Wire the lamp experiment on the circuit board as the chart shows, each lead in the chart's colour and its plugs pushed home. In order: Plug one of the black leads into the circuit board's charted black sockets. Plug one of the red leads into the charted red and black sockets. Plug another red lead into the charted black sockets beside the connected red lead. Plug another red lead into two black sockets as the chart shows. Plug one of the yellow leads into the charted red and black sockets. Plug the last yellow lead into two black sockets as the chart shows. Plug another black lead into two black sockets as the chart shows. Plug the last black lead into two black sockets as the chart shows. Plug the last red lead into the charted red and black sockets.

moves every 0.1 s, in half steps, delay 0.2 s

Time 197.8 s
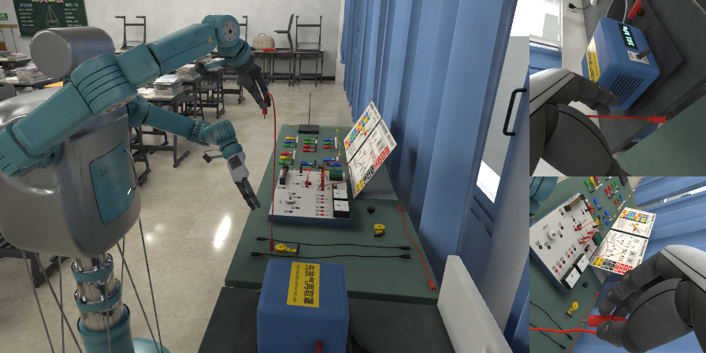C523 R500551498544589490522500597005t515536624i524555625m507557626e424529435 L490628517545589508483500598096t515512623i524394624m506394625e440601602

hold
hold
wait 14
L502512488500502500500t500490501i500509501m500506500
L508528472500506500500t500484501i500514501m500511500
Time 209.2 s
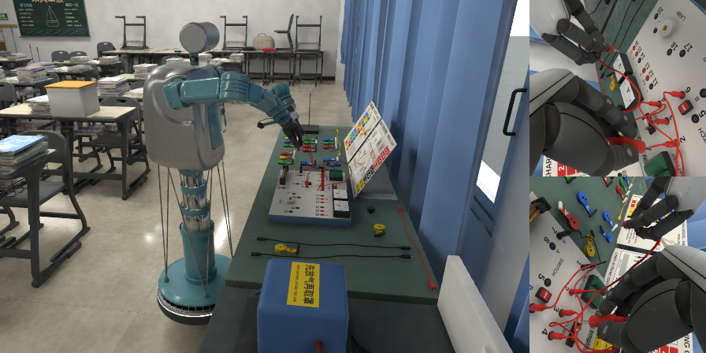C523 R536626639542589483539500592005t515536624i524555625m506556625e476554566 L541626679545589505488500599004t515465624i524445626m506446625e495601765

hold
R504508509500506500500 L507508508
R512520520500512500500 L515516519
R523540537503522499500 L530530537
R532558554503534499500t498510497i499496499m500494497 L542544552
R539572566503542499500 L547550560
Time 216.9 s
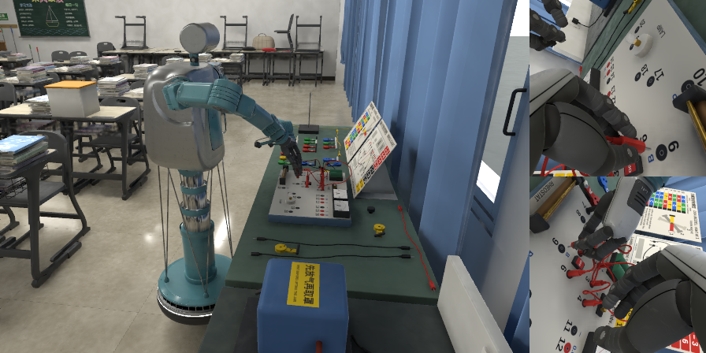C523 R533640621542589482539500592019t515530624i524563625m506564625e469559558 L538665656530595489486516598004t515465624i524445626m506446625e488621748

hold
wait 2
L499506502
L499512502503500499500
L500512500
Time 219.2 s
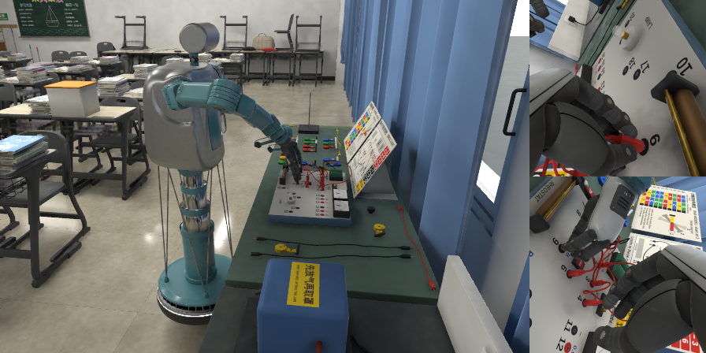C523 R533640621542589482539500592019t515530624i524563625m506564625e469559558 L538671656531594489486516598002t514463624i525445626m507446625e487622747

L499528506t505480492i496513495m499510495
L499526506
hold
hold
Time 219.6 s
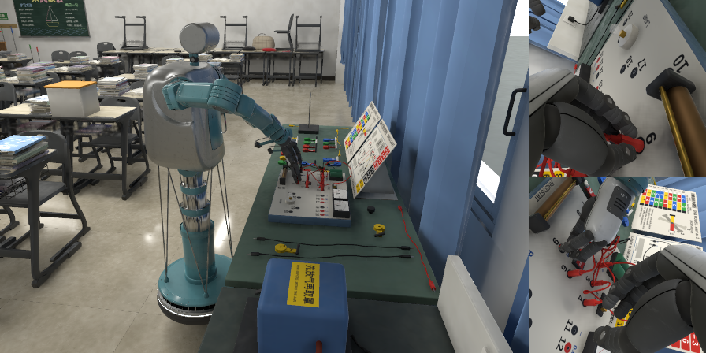C523 R533640621542589482539500592019t515530624i524563625m506564625e469559558 L538673656531594489487516598002t514462623i525445626m507446625e486623747

hold
Rt500496500i500504500m500503500 L499514506502500501500t503490497i498507498m499505498
L500506504500500500500t499500500i500501500m500501500
L501502503t500501500i500499500m500499500
R500498500 L502500501t500502500i500499500m500499500
R498486499501498503500e499484502 L500500500i499498499m500498499
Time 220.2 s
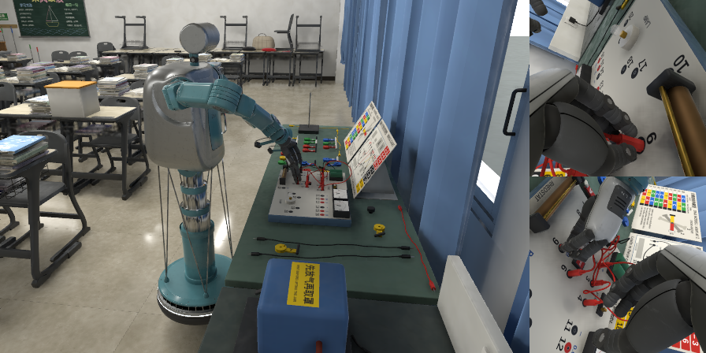C523 R533640621542589482539500592025t515527624i524567625m506566625e469559558 L538672656531594488487517598004t514463624i525444626m507444625e486623747

R499470497500496504500e493472501 L500496500t500503499i499498499m500498499
R498442499502492505500e485450499 L497492501t501506500i500493499m500493500
R496416498502490505500e478436499 L495484502t501505501i499493499m500492500
R496404498502490508500e472448494 L491470504t501503501i499495499m499493500
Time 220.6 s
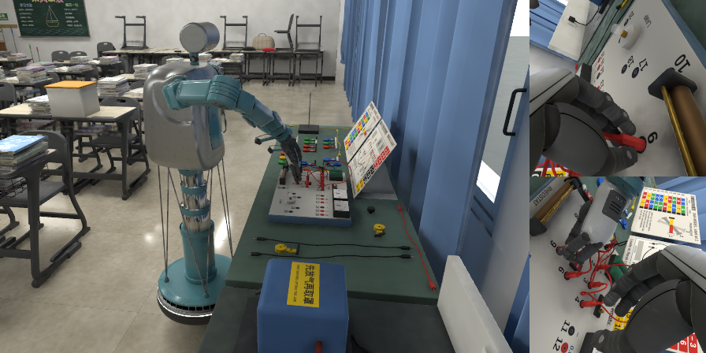C523 R533635621541590483537500593026t515526624i524567625m506567625e468556558 L538672656531594489487516598009t514466623i525440626m507442625e486622747

R497400501502488508500e467482480 L488458505i499500500m499498500
R496402500502486508500 L482442508500498500500m499501500
R494404499503486511500 L477422513499496502500
R496420500502490508500 L480410521500486504500
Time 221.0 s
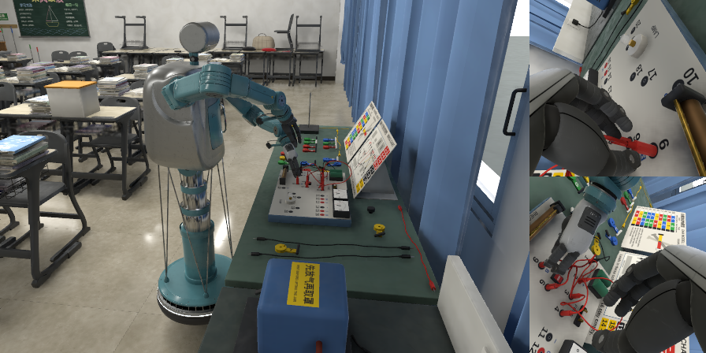C523 R532615621538592488529500596026t515526624i524567625m506567625e462546556 L536665657531594489486516598020t514470624i524435625m506435625e486621749

R497448501502494505500 L492412532498474508500
R500474500 L506418540496462512500
R503490499 L517426548497452514500
R500498500 L524430552496446516500
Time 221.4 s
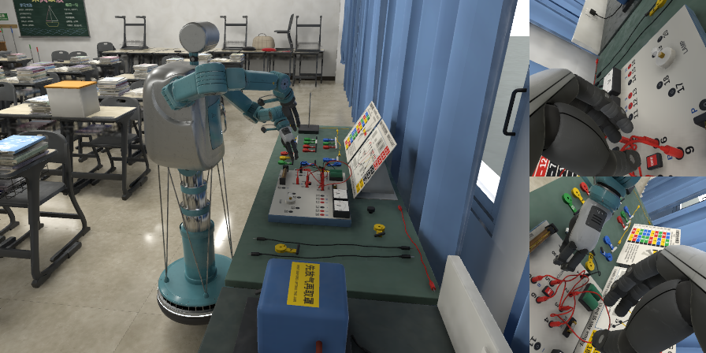C523 R531600621534594492523500597026t515526624i524567625m506567625e459545554 L533646663529595491472517594018t515470624i524437625m506436625e487619755

L526430553496444516500
L526430553496442516500
L526430553498442517500
L526430553498444517500
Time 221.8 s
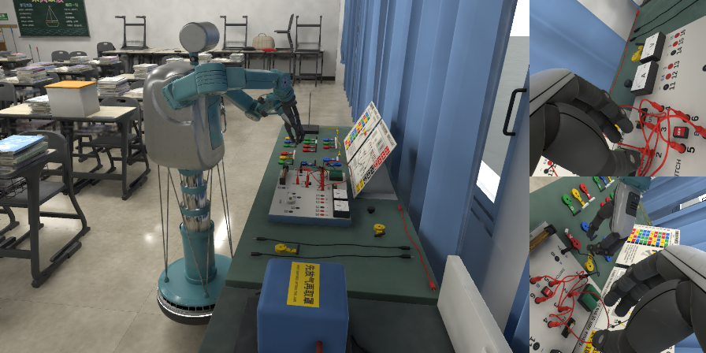C523 R531599621533594492523500597026t515526624i524567625m506567625e459545554 L537630675520598498435514575018t515470624i524437625m506436625e489616756

L524430552496444516500
L524432552497446514500
L524438549497450514500e533454488
L519450537498460512500e530452498
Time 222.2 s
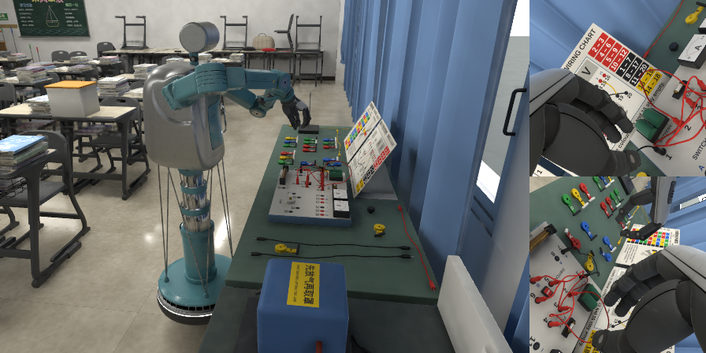C523 R531599621533594492523500597026t515526624i524567625m506567625e459545554 L542615686508600500409507541018t515470624i524437625m506436625e494611753

L512468525501474507500e521462502
L507482513501486503500e512478502
R500500500
hold
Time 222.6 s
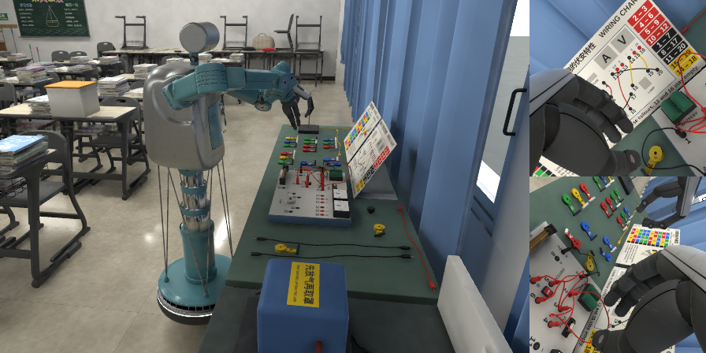C523 R531599621533594492523500597026t515526624i524567625m506567625e459545554 L545606694501600500401501516018t515470624i524437625m506436625e500602752

hold
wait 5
B499504498
B498513496
B497522494
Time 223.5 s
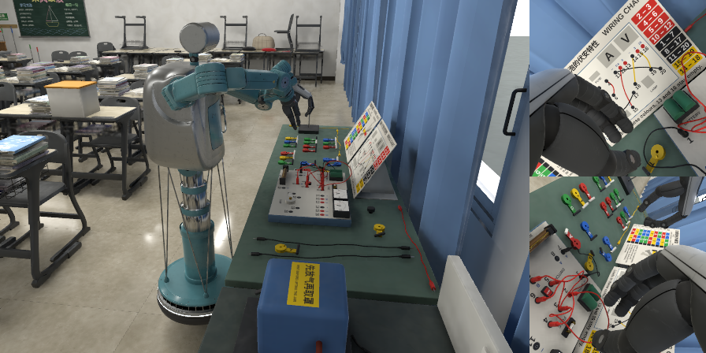C523 R531599621533594492523500597026t515526624i524567625m506567625e459545554 L546605694500600500401500515018t515470624i524437625m506436625e501601752

B496530491
B495537489
B494544487
B493550484
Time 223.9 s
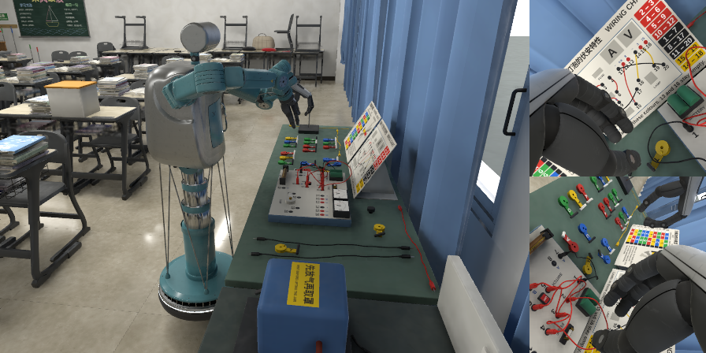C523 R530599627533594492525500597026t515526624i524567625m506567625e457545562 L546605700500600500401500517018t515470624i524437625m506436625e502601760

B493555483
B492559482
B492563481
B492566480
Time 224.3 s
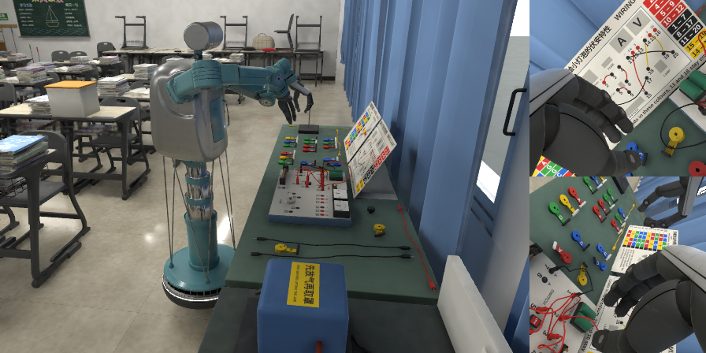C523 R528599644533594490529500596026t515526624i524567625m506567625e452545583 L547605716500600500402500521018t515470624i524437625m506436625e506601778

B492567479
B491567479
B491566480
B492564480
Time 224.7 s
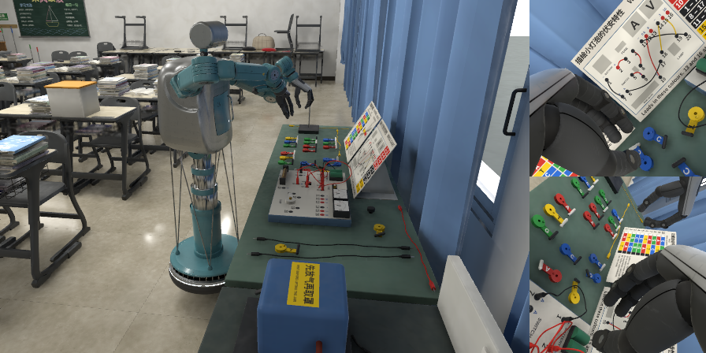C523 R527599667532594488535500594026t515526624i524567625m506567625e447545610 L550605738500600500404500527018t515470624i524437625m506436625e514601801

B492561481
B493558482
B493553484
B494547486
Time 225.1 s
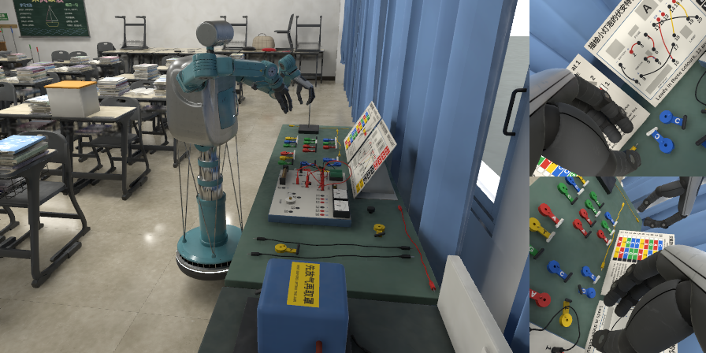C523 R527599690531594486541500591026t515526624i524567625m506567625e443545638 L555605759500600500406500533018t515470624i524437625m506436625e522601824

L499500497 B494541488
B495534489
B496526491
B498518494
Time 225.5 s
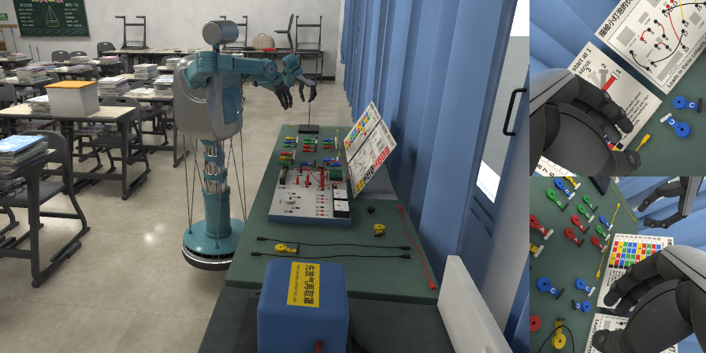C523 R528599706531594484545500589026t515526624i524567625m506567625e442545658 L559605774500600500407500538018t515470624i524437625m506436625e529601841

B499509497
hold
hold
hold
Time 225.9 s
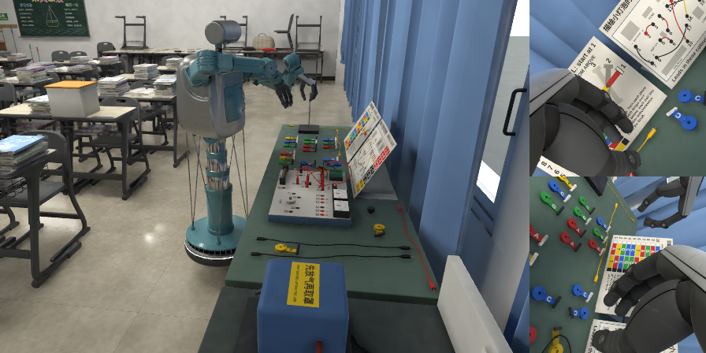C523 R528599713530594484547500588026t515526624i524567625m506567625e441545667 L561605780500600500408500539018t515470624i524437625m506436625e532601848

hold
hold
hold
hold
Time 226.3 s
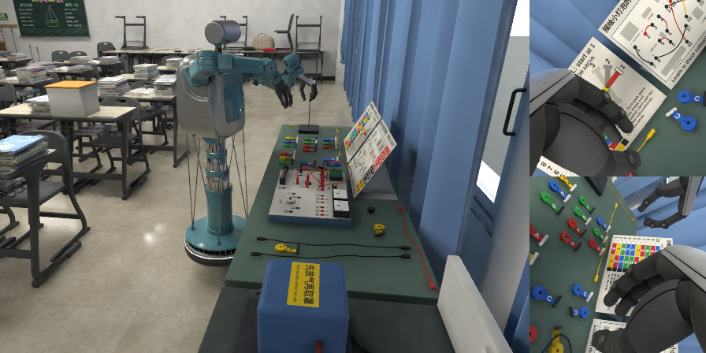C523 R528599712530594484547500588026t515526624i524567625m506567625e441545666 L560605779500600500408500539018t515470624i524437625m506436625e532601847

R500498500 L500498500
Re500504500 Le505502496
R500498500e498512499 Le508508493
Re498518499 Le513512489
Re498520499 Le514514487
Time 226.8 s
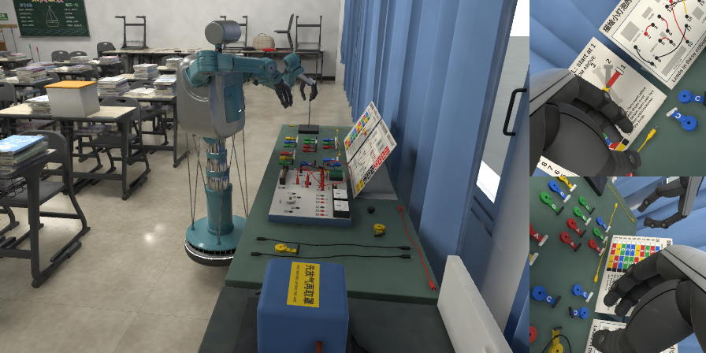C523 R528599713530594484547500588026t515526624i524567625m506567625e441545666 L560605780500600500408500539018t515470624i524437625m506436625e532601847

Re499524497 Le517510489
Re501526498 Le523500499
Re501524498 Le524494506
R500500500e501520498 Le520492506
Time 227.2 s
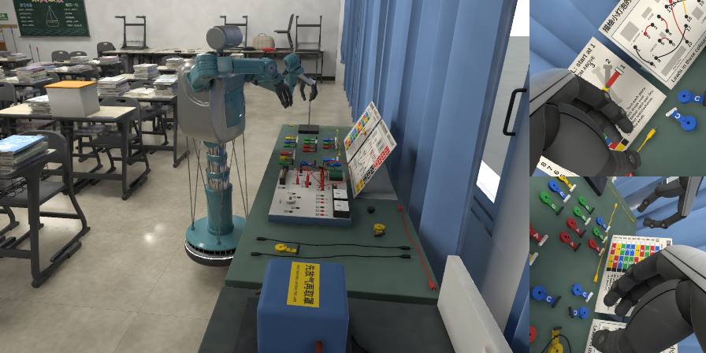C523 R528599713530594484547500588026t515526624i524567625m506567625e441550666 L560605779500600500408501540018t515470624i524437625m506436625e535604845

R500500500e501516498 L500500500e515494506
R500502500e503512499 L500502500e510498503
hold
hold
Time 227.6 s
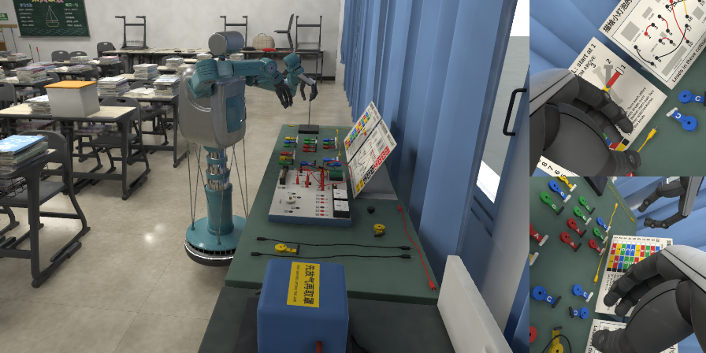C523 R528599713530594484547500588026t515526624i524567625m506567625e441554666 L561605780501600500408501539018t515470624i524437625m506436625e540602846

hold
hold
hold
L512512499500498500500e501496514
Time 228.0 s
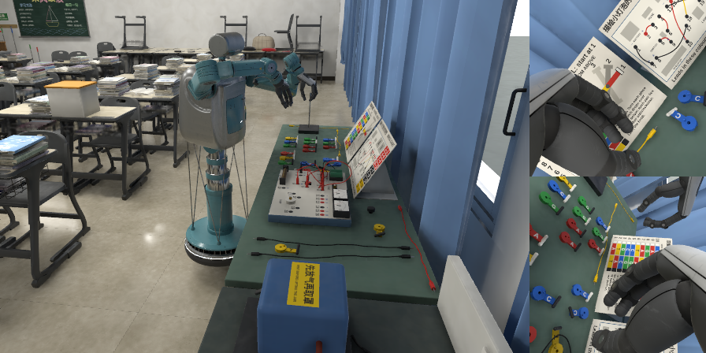C523 R528599713530594484547500588026t515526624i524567625m506567625e441555666 L560605780500600500408500539018t515470624i524437625m506436625e540602846

L525526500500496500500e502490526
L549548501500492500500e500490534
L570568501500488500500e497506528
L582582499500486500500e493522512
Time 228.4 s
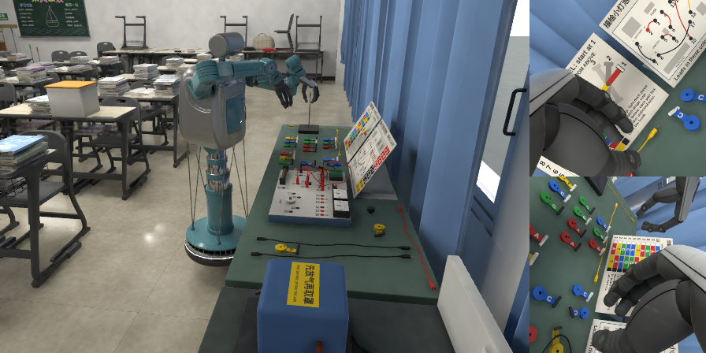C523 R528599713530594484547500588026t515526624i524567625m506567625e441555666 L564609779500600500407500538018t515470624i524437625m506436625e540601849

L590588498500486500500
L591590499498484499500
L590592501498484499500
L586588501498486499500
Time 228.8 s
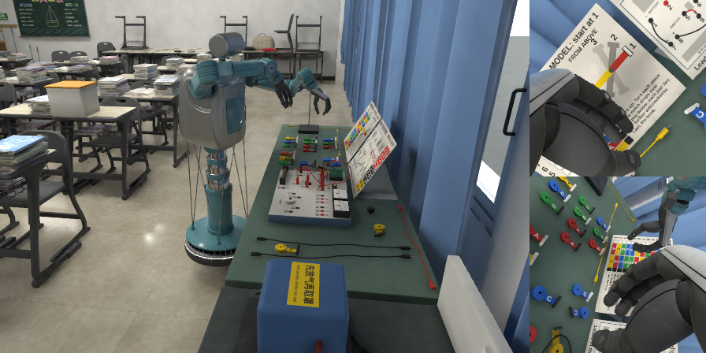C523 R528599713530594484547500588026t515526624i524567625m506567625e441555666 L582627779499600501404499527018t515470624i524437625m506436625e539604852

L578578499499488497500
L557558499499490497500
L535536498501494498500
L516518500
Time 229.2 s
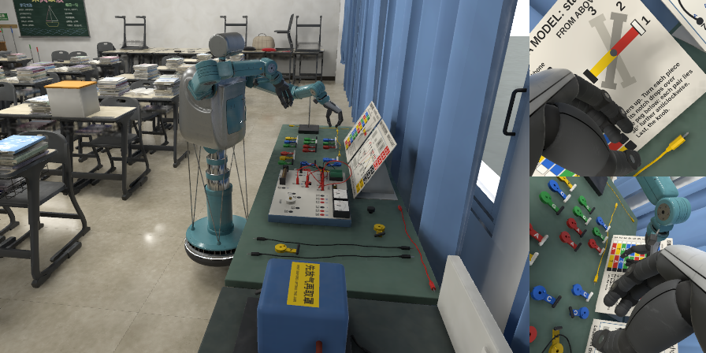C523 R528599713530594484547500588026t515526624i524567625m506567625e441555666 L600644780499600500402499517018t515470624i524437625m506436625e538609846

hold
L500500500498498499500
hold
L500500500500500500500
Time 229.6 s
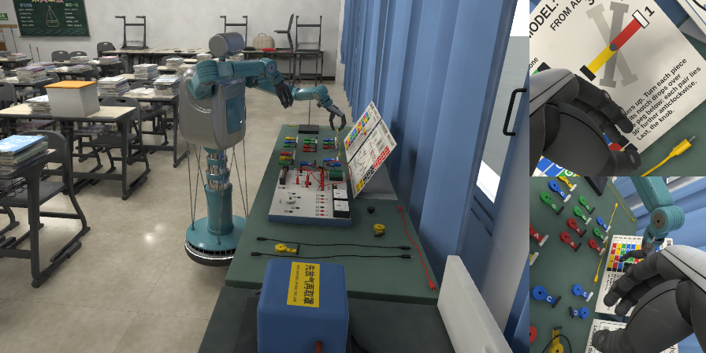C523 R528599713530594484547500588026t515526624i524567625m506567625e441555666 L603648779500600500401500516018t515470624i524437625m506436625e538610843

hold
L500502500t501501500i500499500m500499500
L503512499
L508526498
L514550494
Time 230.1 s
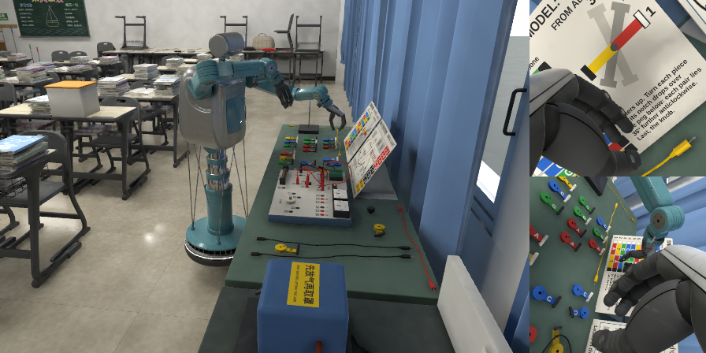C523 R528599713530594484547500588026t515526624i524567625m506567625e441555666 L603648779500600500401500515019t515470624i524436625m506436625e538610843

L522572493
L522586493
L519588494
L514578496499502497500
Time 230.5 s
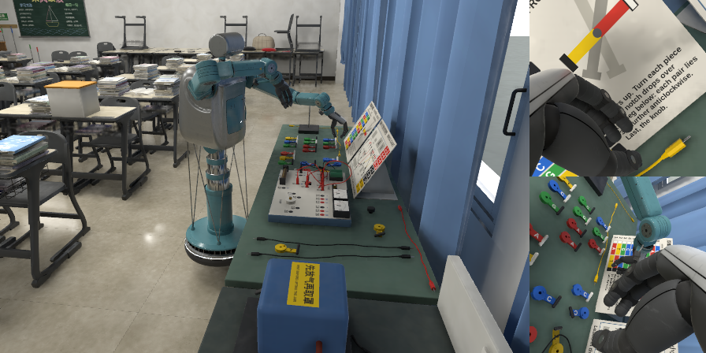C523 R528599713530594484547500588026t515526624i524567625m506567625e441555666 L607660778499600500401499515020t515471624i524436625m506435625e537613840

L506564497
L503546499
L500526500500500500500
L500512500
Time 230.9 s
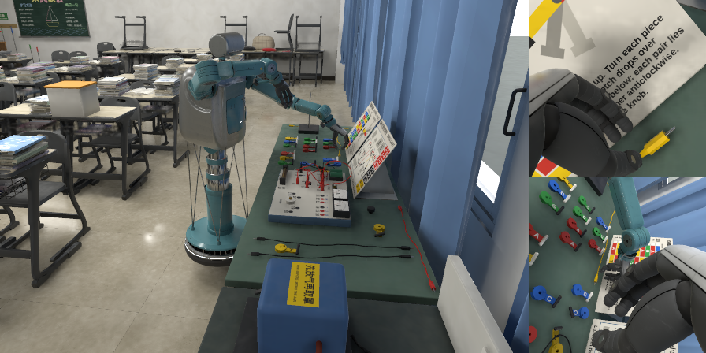C523 R528599713530594484547500588026t515526624i524567625m506567625e441555666 L609676778500600500401500516020t515471624i524436625m506435625e534618833

hold
hold
hold
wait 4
L499504493
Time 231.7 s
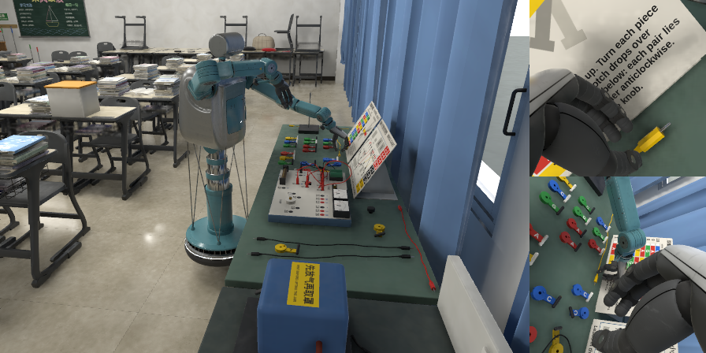C523 R528599713530594484547500588026t515526624i524567625m506567625e441555666 L609678778500600500401500516020t515471624i524436625m506435625e533619832

L498512483
L496516478
L496516482
L498514490
